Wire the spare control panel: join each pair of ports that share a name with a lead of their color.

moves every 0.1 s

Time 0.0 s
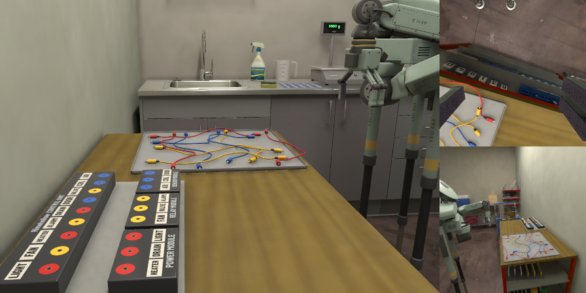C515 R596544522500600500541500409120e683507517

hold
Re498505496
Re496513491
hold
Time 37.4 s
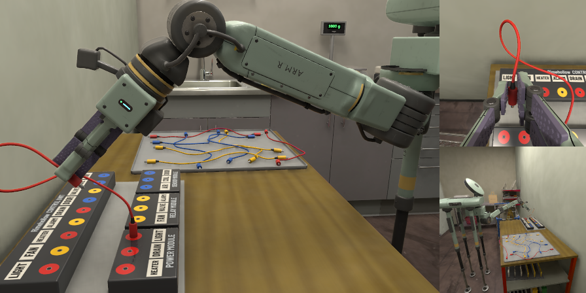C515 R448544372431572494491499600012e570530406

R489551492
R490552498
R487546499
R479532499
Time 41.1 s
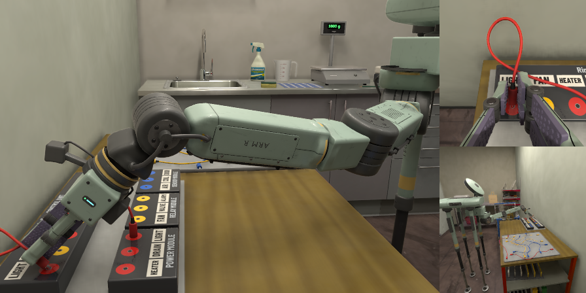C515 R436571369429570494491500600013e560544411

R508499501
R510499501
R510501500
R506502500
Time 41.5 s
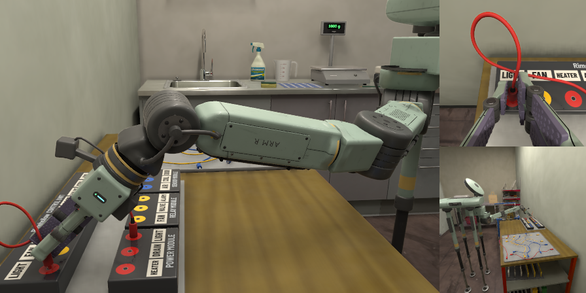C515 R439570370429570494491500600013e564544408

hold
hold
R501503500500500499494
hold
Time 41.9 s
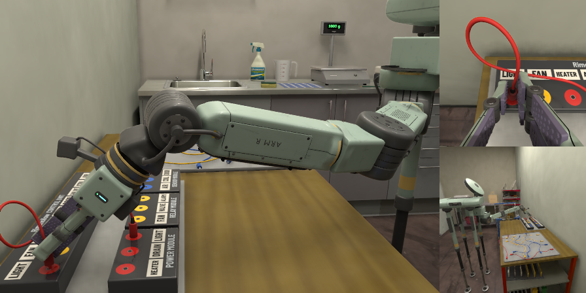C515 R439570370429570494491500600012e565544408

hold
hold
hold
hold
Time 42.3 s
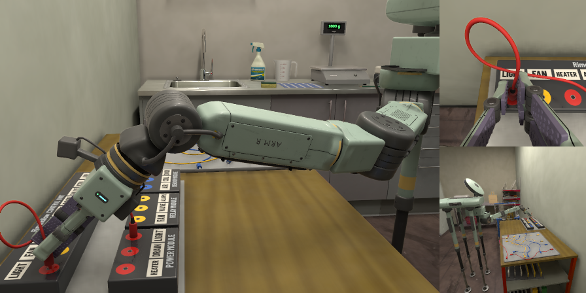C515 R439570370429570494491500600012e565544407

R501504500500500500500
R501508500500500502500
R502512500500500504500
R501521500500500503500
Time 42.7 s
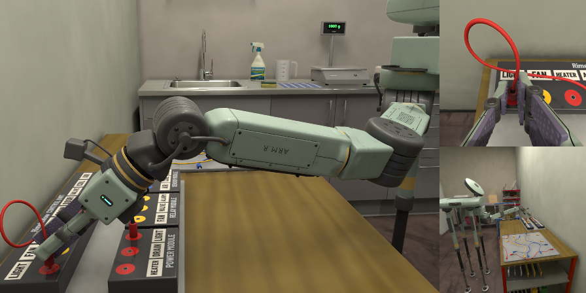C515 R440570370425565493491500600012e568547406

R501528500
R500527500
hold
hold
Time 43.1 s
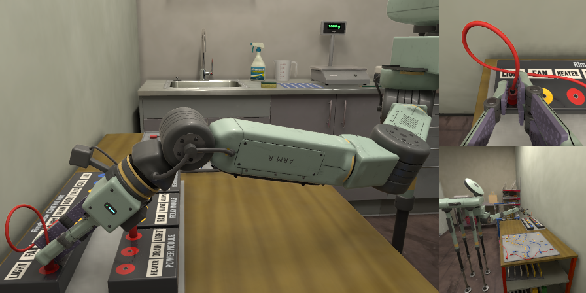C515 R440572370423563493491500600012e570550405

hold
R500512500
R500503500501500495511
R500500500
hold
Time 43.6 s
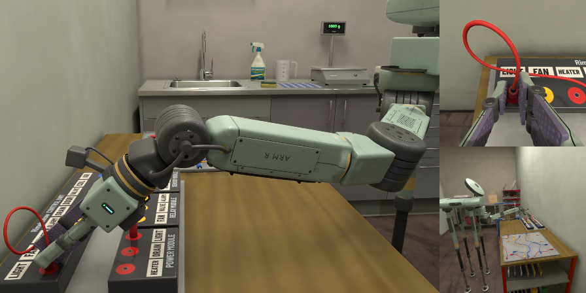C515 R440573370425566493491500600018e569548405

hold
R501499500
R504495500
R510488501
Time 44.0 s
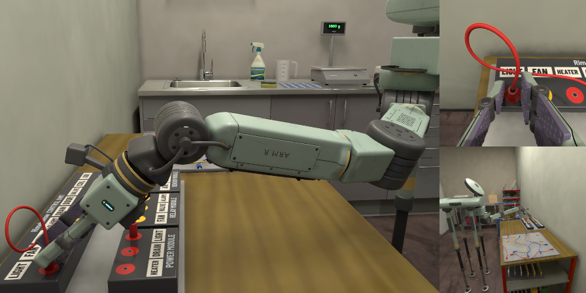C515 R440571370426567493491500600023e569547405

R520475502
R529466504
R534460509500502500500
R533461517500506498500
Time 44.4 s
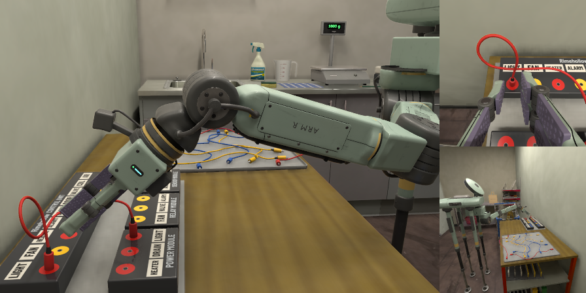C515 R451558372426566493491500600023e580543400

R526468530500511496500
R518478544501517495500
R510490556500521493500
R504497562499524492500
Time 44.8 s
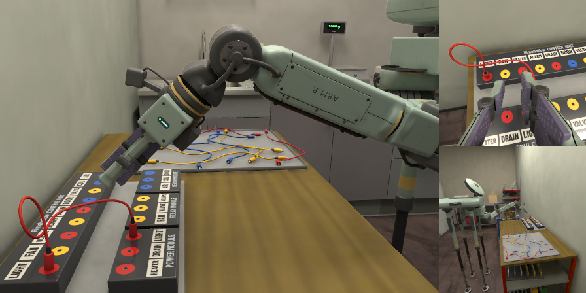C515 R460548388430571508513501599023e585538398

R501499566499525492500
R501500567498525492500
R502500567497526493500
R502500565497526493500
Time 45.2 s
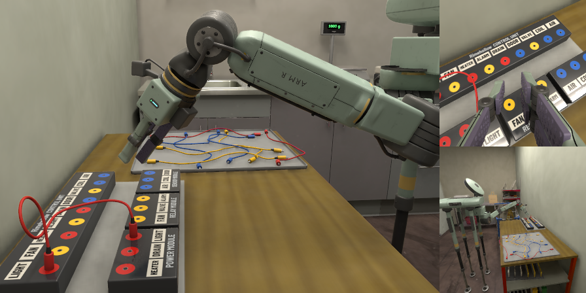C515 R461548416445579528547501588023e578536401

R502500564497525493500
R502500564496525493500
R502500563495524494500
R501499564494525495500
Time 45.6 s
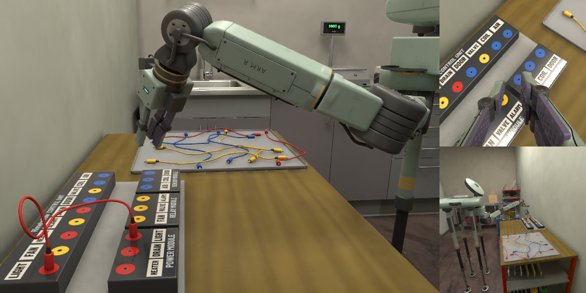C515 R462548442465585539575500566023e566532408

R501500563494525496500
R501501563493526496500
R500502560492527496500
R499502558492530497500
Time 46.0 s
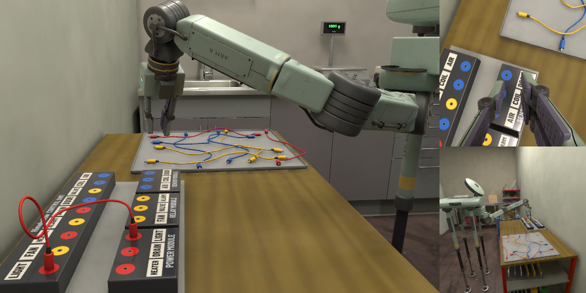C515 R463548469486591539594501533023e551527420

R497504555491533498500
R495507552489536499500
R493508549489539501500e467486553
R492509545489540503500e473485552
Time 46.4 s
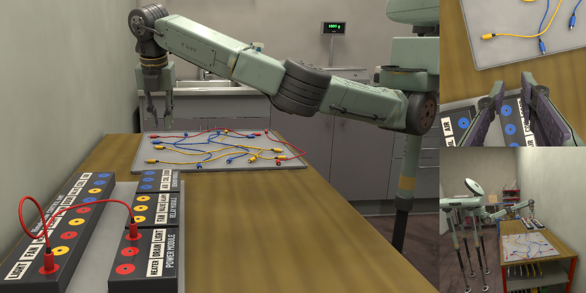C515 R461551491505596527598500481023e536523441

R490509540489540505500
R489510538490542506500
R488512535491542507500
R487514532492542509500
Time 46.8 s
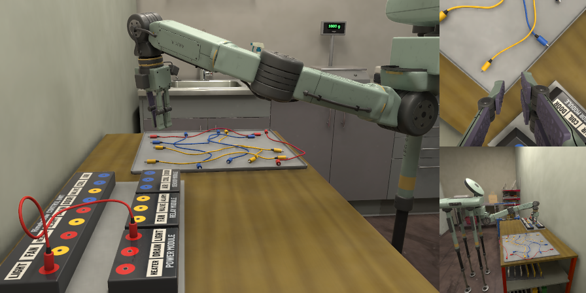C515 R457555508508599508570500428023e528520461

R487520531494542510500
R487528528495540510500
R489536523497532509500
R493539516499522506500
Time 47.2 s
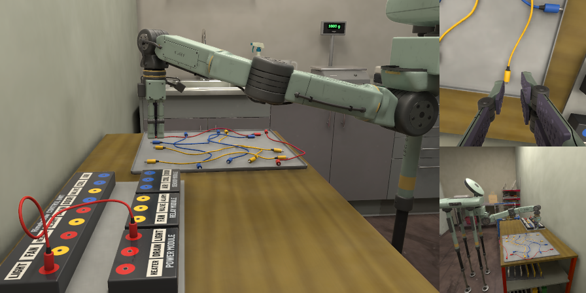C515 R452566520496600499521500402023e526524468

R496534508500512503500
R498522503500504502500
R500510501500501501500
hold
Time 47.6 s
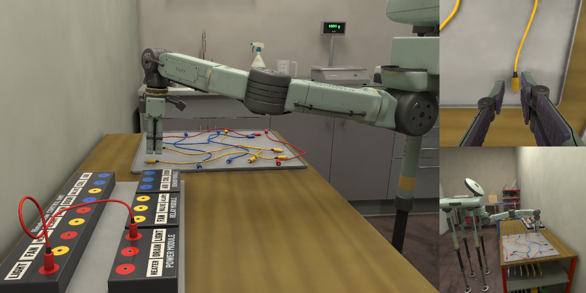C515 R451577522493600499510500400023e525529466

hold
R501505499500499500500
R501509498500498500500
R501514497
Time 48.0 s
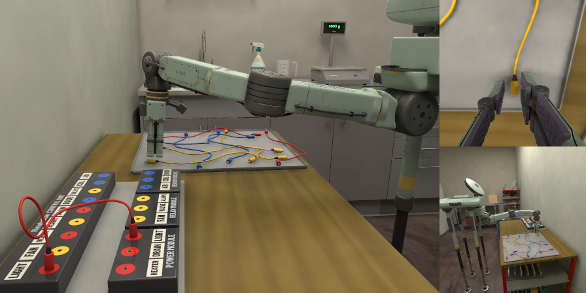C515 R451579521493600499511500401023e525530465

R501514497500498500500
R501513498
R500510500
R500506500
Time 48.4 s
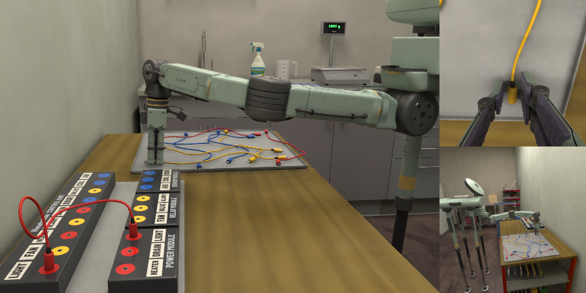C515 R452584521493600499513500401023e525532464

hold
hold
R500500500500500500489
hold
hold
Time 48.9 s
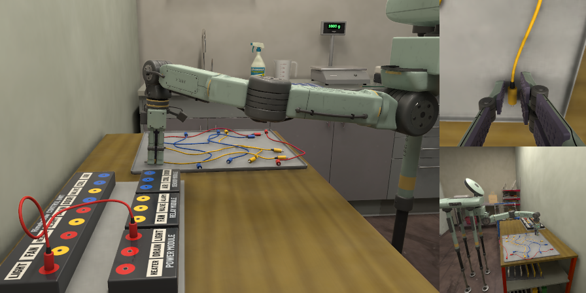C515 R452585521493600499513500401018e525533464

hold
hold
R500500500500500500497
hold
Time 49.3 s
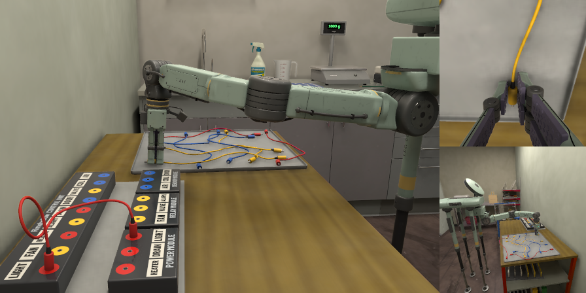C515 R452585521493600499513500401013e525533464

R500500500500500500496
R500500500500500500509
R500498500
R502492501501500499500
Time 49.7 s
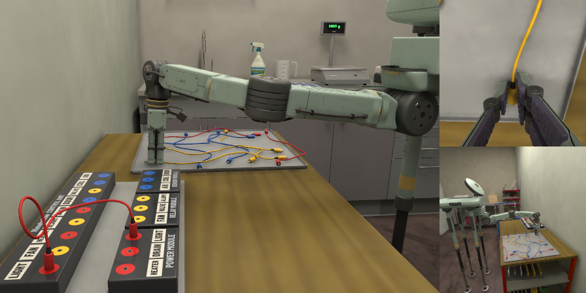C515 R452585521493600499513500401012e525533464

R504483502501500497500
R508468504501497493500
R512454506502493489500
R515445507503485487500
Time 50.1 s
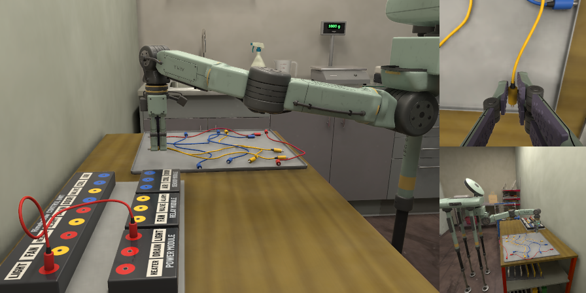C515 R455572522502600501517501402013e525527469

R517443508504476485500
R518444509506469485500
R518447510507466486500
R518446509509465487500
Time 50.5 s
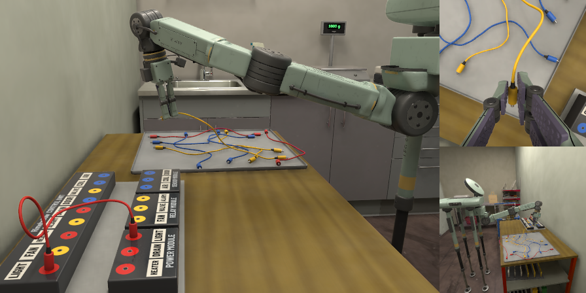C515 R462549526519597514555501417013e526518477

R518444510510466489500
R518442509510468492500
R519441510510470493500
R521441508509472495500
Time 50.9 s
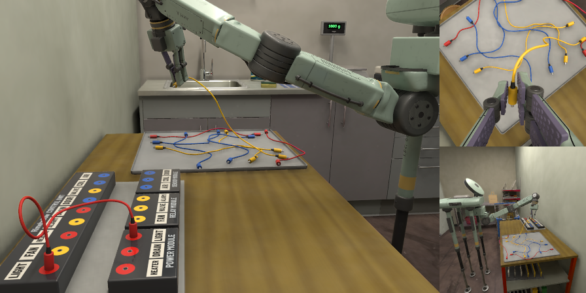C515 R470524530520591537587501451013e530510471

R524441507509473496500
R532445502509474497500
R539452497508476498500
R547461490507478499500
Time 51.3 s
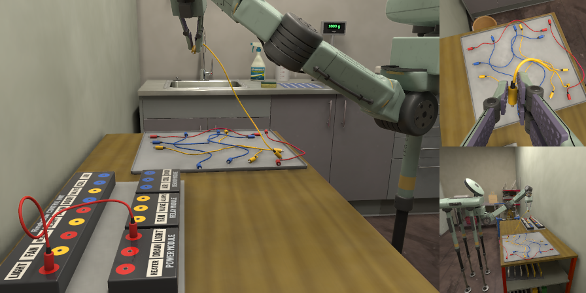C515 R483501531506585552599501487013e538502454

R553472484506480499500
R557483477504483499500e533503446
R556490469502485499500e532510451
R549494460502486499500
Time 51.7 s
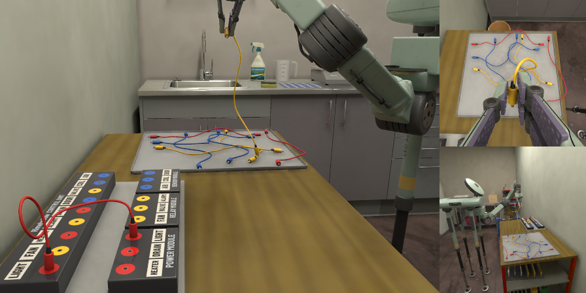C515 R506492522491582557599501514013e552501432

R542496451502486499500
R532497443502486499500
R522499438501486499500
R514500434501487500500e547512467
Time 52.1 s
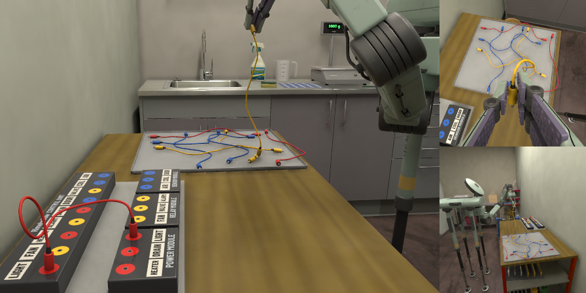C515 R520491499479580556594500534013e570506414

R508501433501487500500e545513472
R506501432500487500500e541514477
R505501433500488500500
R505501433500488501500
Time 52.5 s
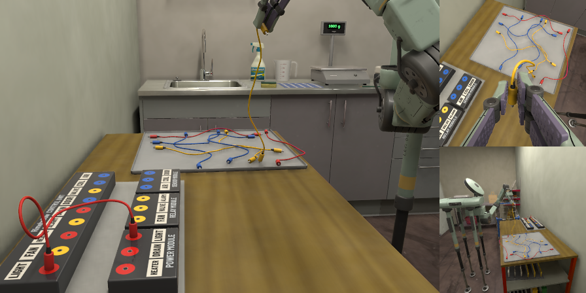C515 R523491471468579553586500551013e587512403

R505501432501487501500e539509488
R505505433501487501500e549502491
R506509433500486500500e548504493
R506515437500486501500e538511494
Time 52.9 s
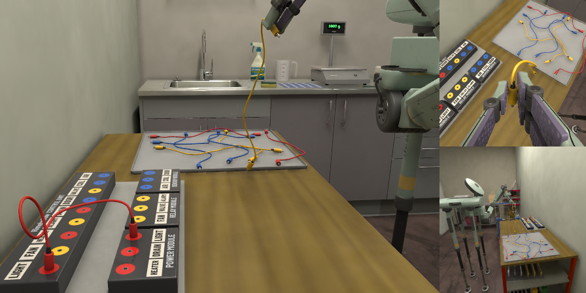C515 R525492443458577547575500566013e606515399

R505522437500486501500e541512496
R504530439501486501500e540516497
R501533442501486501500e531521497
R491538450500485501500
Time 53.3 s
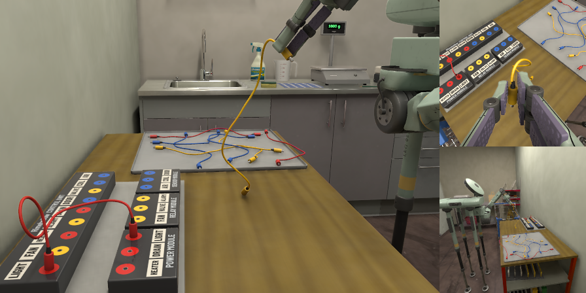C515 R527504418448576539560500580013e621523397

R481542458500483501500
R467543473500483502500
R455542485500483502500
R447538499500485502500
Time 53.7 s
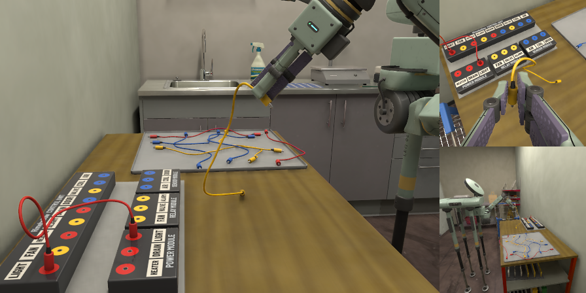C515 R514522405439575526539500592013e622532395

R445536507500486502500
R444535510500487502500
R444536511500487502500
R447539509500486502500
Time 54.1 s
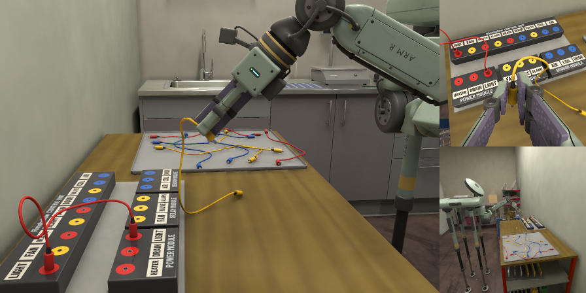C515 R491537407434574514521500598013e611534394

R452542508500486502500
R459546506500487502500
R466547503500487502500
R471544501500488502500
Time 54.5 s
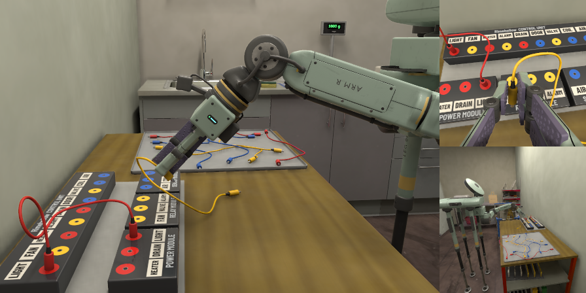C515 R474556409431572501501500600013e602537395

R472541500500490502500
R470528499500494501500
R469515499500497501500
R472506500
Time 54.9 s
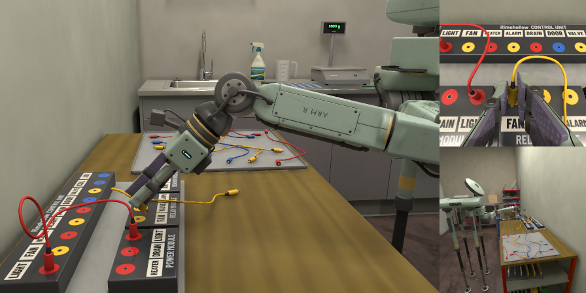C515 R462568408430571494491500600013e592542396

R478502500
R488499501
R496499501
hold
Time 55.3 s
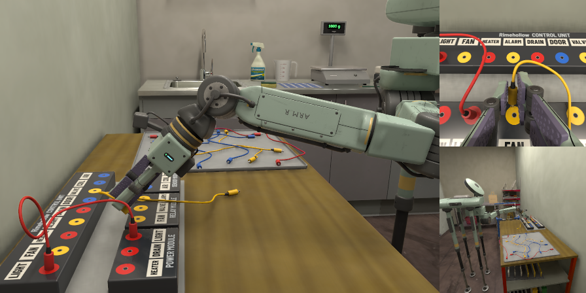C515 R456569408430571494491500600013e587542398

hold
hold
R502501501
R504502502
R505503502
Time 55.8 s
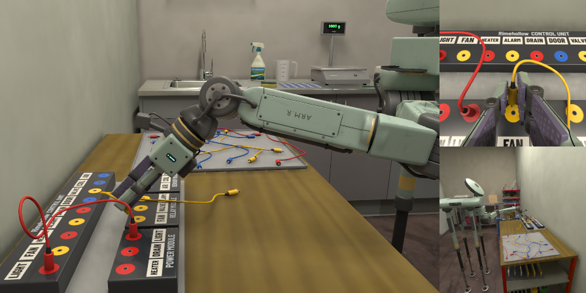C515 R457569409430571494491500600013e587542398

R505503502
R504503502
R503503501
R502503500
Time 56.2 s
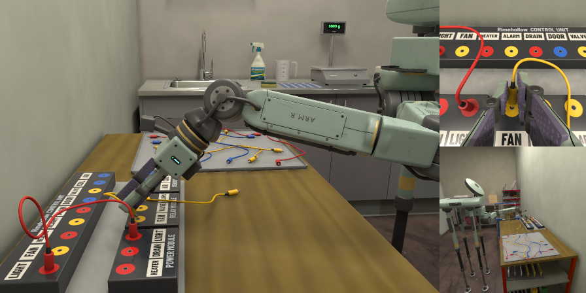C515 R459571409430571494491500600013e589543397

R501503500
R500503500
R500503500
R500503500
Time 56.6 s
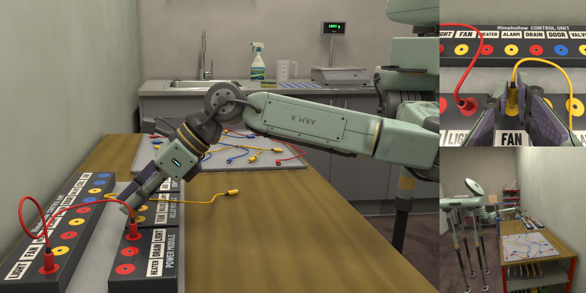C515 R459572409430571494491500600013e589543397

R500500500
hold
hold
hold
hold
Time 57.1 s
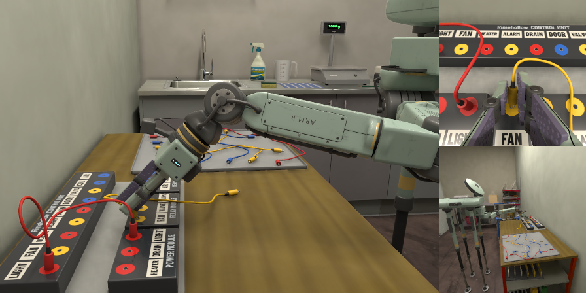C515 R459571409430571494491500600013e589543397

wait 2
R500501500
R501501500
R503500500
R506499500
R508498500
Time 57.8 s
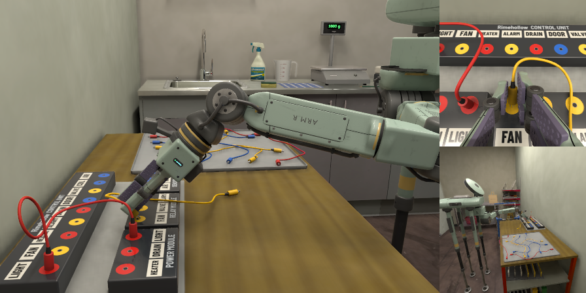C515 R460571409429571494491500600013e590543397

R509499501
R508499501
R505499500
R502500500
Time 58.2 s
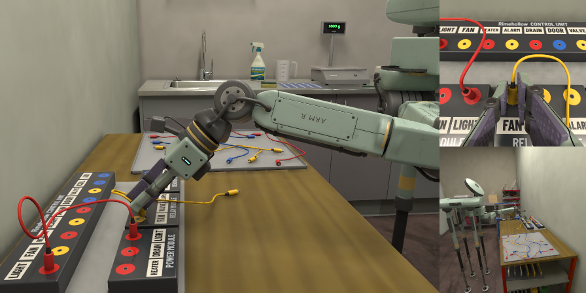C515 R463571409430571494491500600013e593543396

hold
hold
R500495500
R498491500
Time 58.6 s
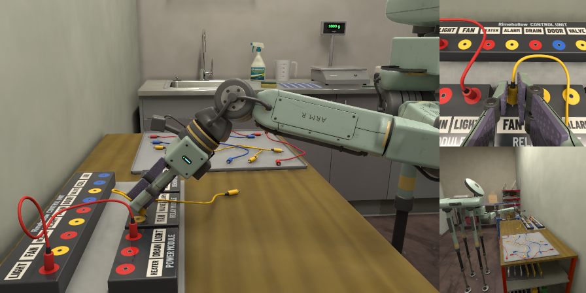C515 R463570409430571494491500600013e593543396

R492491499
R485495499
R483498499
R486499499
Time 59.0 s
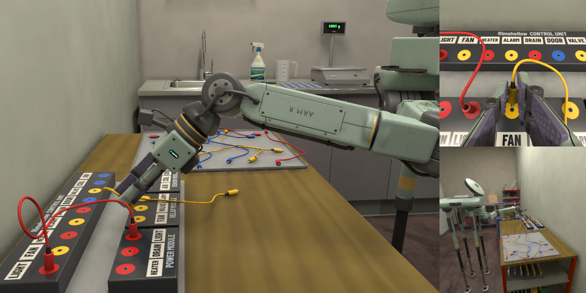C515 R457568409430571494491500600013e588541397

R492499499
hold
hold
hold
R505505500
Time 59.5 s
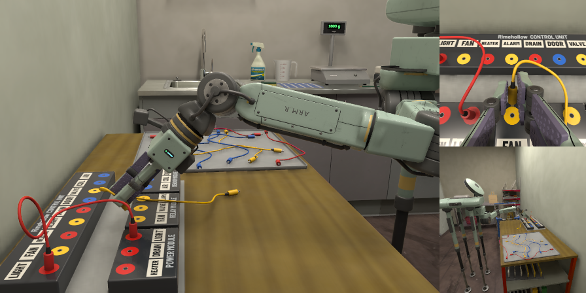C515 R456567409430571494491500600013e586541398

R510510501
R509511500
R504508501
R501505500
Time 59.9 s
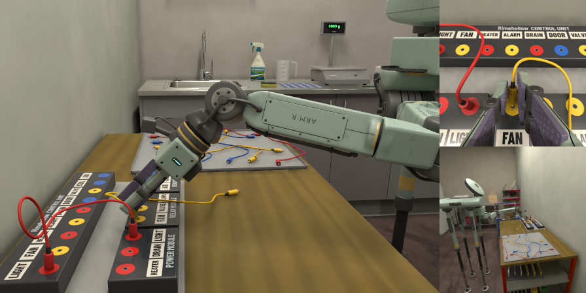C515 R459571409430571494491500600013e590543397

R501503500
R502502500
R503501500
R505500500
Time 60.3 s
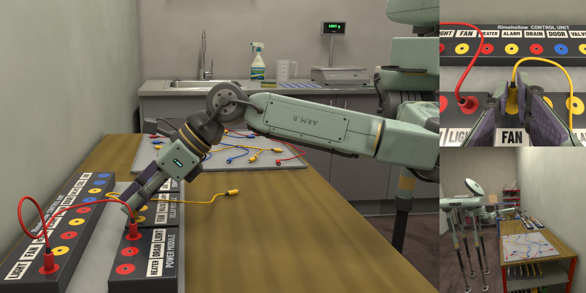C515 R459571409429571494491500600013e590544397

R508499501
R510500501
R509501501
R506502500
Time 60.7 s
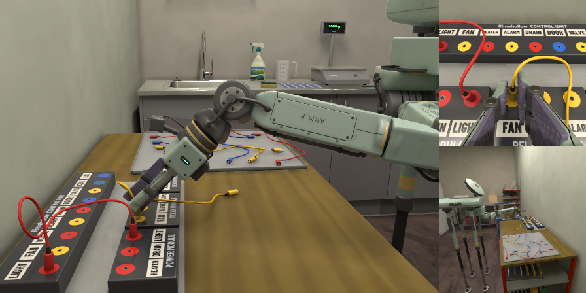C515 R462570409429570494491500600013e593543396

hold
hold
hold
R500503500500500499490
